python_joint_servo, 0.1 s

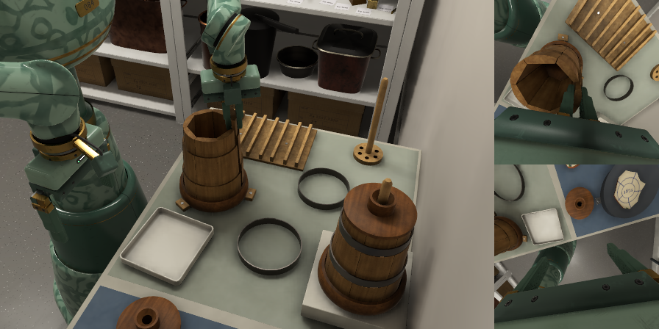R joints 68 62 -110 117 -141 72 -135, 300 -291 253, -1 0 -100, 0 -100 0, 110. L joints 45 16 -81 78 73 -92 31, 392 65 179, 4 2 -100, 87 49 4, 11. Torso joints 634. Base. Camera 713 -643 796, -28 67 -69, 93 38 0
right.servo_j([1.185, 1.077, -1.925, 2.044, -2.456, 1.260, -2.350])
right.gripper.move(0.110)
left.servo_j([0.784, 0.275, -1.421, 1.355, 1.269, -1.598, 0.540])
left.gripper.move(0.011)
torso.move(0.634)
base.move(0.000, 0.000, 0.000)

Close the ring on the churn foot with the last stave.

left.servo_j([0.765, 0.257, -1.426, 1.306, 1.238, -1.553, 0.508])
left.gripper.move(0.000)
